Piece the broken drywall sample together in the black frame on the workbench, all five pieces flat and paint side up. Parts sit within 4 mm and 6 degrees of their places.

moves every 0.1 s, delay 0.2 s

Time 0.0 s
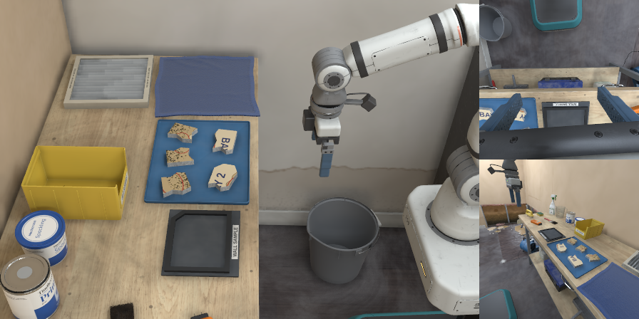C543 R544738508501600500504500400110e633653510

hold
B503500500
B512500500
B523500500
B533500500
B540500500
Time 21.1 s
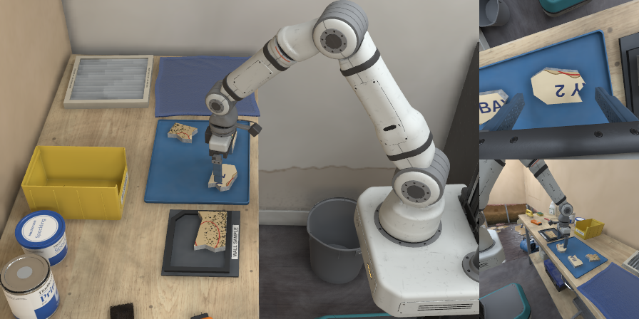C543 R490796559501600500476500403104e551671532

R501506500
R500502500
hold
hold
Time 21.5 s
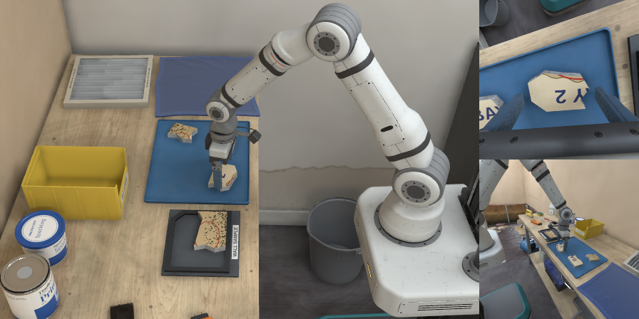C543 R490801559501600500477501403104e548674533

R501503500
R501507500
R501509500
R500508500
R501505500
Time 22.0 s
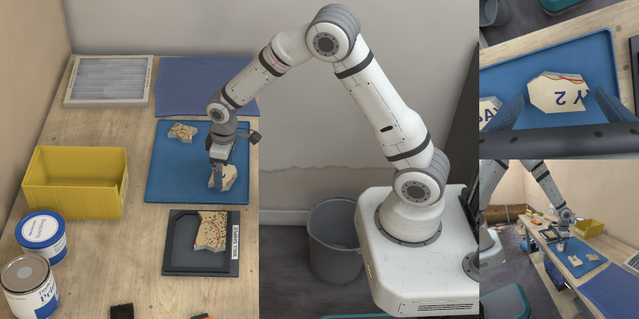C543 R490803559501600500477501403104e547675534

hold
R500500500
R500500500499501501460
R500500500499501501460
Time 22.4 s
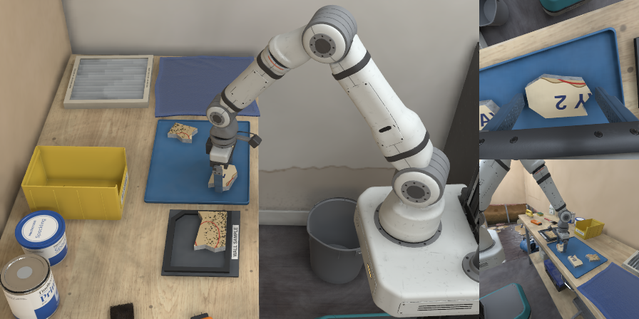C543 R490805559501600500477501403104e546675534

R500500500500500500460
R500500500501499500460
R500501500500500500460
R500501500500500500490
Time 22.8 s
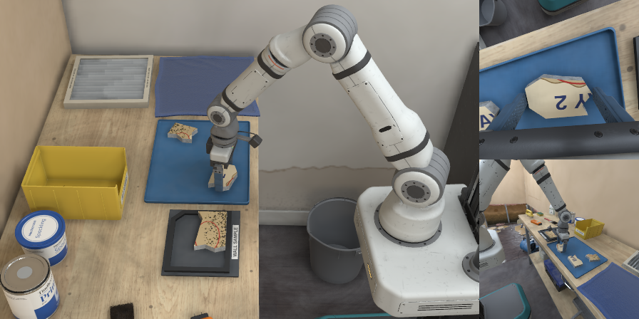C543 R490805559500600500476500403093e546675534

R500501500500500500490
R500501500500500500490
hold
hold
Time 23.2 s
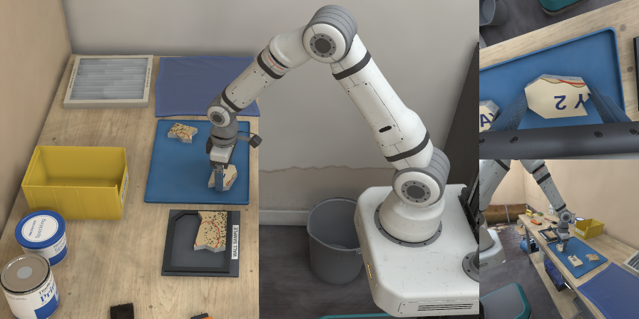C543 R490805559500600500476500403092e546675534

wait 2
R500493500
R500485499
R497475494500499500500
R494470486500498500500
R486474470500496500500
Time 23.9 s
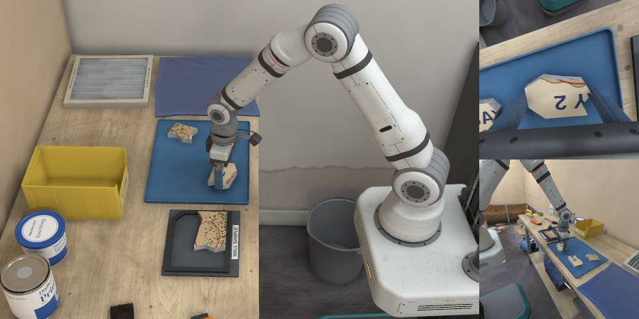C543 R490801559500600500476500403092e549673533

R479483455500494500500
R473493444500493500500
R471497439500493500500
R472500438499492500500
